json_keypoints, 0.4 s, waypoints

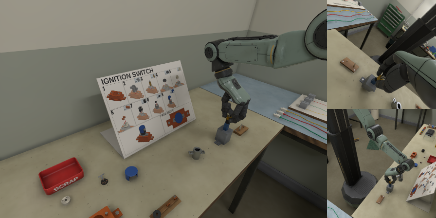R 588 -152 127, 6 2 -100, -99 -9 -6, 13, tips 20 40 149, 31 72 150, 8 72 150, -13 49 80. Base. Camera 320 458 508, 63 -58 -52, -65 -76 7
{"arm": {"points": [580.0, -154.1, 246.7, 603.9, -150.9, 128.0, 571.3, -153.8, 125.9], "thumb": [19.9, 40.0, 148.7], "index": [31.0, 71.5, 149.8], "middle": [8.0, 72.1, 150.2], "ring": [-13.5, 48.7, 79.7]}, "base": [0.0, 0.0, 0.000]}

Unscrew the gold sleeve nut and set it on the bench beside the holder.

{"arm": {"points": [582.1, -156.7, 246.6, 596.0, -145.4, 127.5, 580.0, -157.3, 126.2], "thumb": [20.1, 48.3, 145.9], "index": [29.6, 68.7, 148.4], "middle": [7.8, 66.3, 148.1], "ring": [-13.5, 48.7, 75.7]}}
